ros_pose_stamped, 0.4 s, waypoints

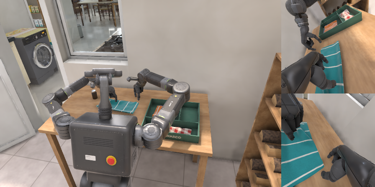R 616 -26 816, -21 4 -98, 84 51 -17, 32, tips 15 15 125, 15 79 125, 6 44 74, -10 40 66, -21 39 60. L 536 153 823, -6 0 -100, -26 97 1, 43, tips 15 -7 125, 15 -86 126, 6 -44 74, -10 -40 66, -21 -39 60. Base. Camera -551 -347 1605, 82 21 -53, 20 -98 -6
right_pose: {position: {x: 0.6156, y: -0.0264, z: 0.8159}, orientation: {x: -0.493, y: -0.863, z: 0.037, w: 0.103}}
right_gripper: {position: 0.0315}
right_thumb: {thumb_x: 0.0148, thumb_y: 0.0148, thumb_z: 0.1246}
right_index: {index_x: 0.0153, index_y: 0.0788, index_z: 0.1255}
right_middle: {middle_x: 0.0058, middle_y: 0.0439, middle_z: 0.0739}
right_ring: {ring_x: -0.0099, ring_y: 0.0402, ring_z: 0.0658}
right_little: {little_x: -0.0213, little_y: 0.0393, little_z: 0.0595}
left_pose: {position: {x: 0.5359, y: 0.1535, z: 0.8226}, orientation: {x: 0.130, y: -0.991, z: -0.002, w: 0.031}}
left_gripper: {position: 0.0427}
left_thumb: {thumb_x: 0.0147, thumb_y: -0.0071, thumb_z: 0.1246}
left_index: {index_x: 0.0151, index_y: -0.0859, index_z: 0.1257}
left_middle: {middle_x: 0.0061, middle_y: -0.0438, middle_z: 0.0744}
left_ring: {ring_x: -0.0098, ring_y: -0.0403, ring_z: 0.0660}
left_little: {little_x: -0.0213, little_y: -0.0393, little_z: 0.0599}
base: {forward: 0.0000, left: 0.0000, turn_left: 0.000}

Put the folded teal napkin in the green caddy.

right_pose: {position: {x: 0.6195, y: 0.0071, z: 0.8445}, orientation: {x: -0.282, y: -0.957, z: 0.015, w: 0.069}}
right_gripper: {position: 0.0318}
right_thumb: {thumb_x: 0.0149, thumb_y: 0.0145, thumb_z: 0.1246}
right_index: {index_x: 0.0153, index_y: 0.0789, index_z: 0.1255}
right_middle: {middle_x: 0.0057, middle_y: 0.0439, middle_z: 0.0739}
right_ring: {ring_x: -0.0100, ring_y: 0.0402, ring_z: 0.0658}
right_little: {little_x: -0.0211, little_y: 0.0393, little_z: 0.0596}
left_pose: {position: {x: 0.5208, y: 0.1279, z: 0.8071}, orientation: {x: -0.048, y: -0.999, z: -0.001, w: 0.005}}
left_gripper: {position: 0.0425}
left_thumb: {thumb_x: 0.0148, thumb_y: -0.0077, thumb_z: 0.1246}
left_index: {index_x: 0.0152, index_y: -0.0858, index_z: 0.1256}
left_middle: {middle_x: 0.0060, middle_y: -0.0439, middle_z: 0.0745}
left_ring: {ring_x: -0.0099, ring_y: -0.0403, ring_z: 0.0657}
left_little: {little_x: -0.0209, little_y: -0.0393, little_z: 0.0595}
base: {forward: 0.0002, left: 0.0000, turn_left: 0.000}
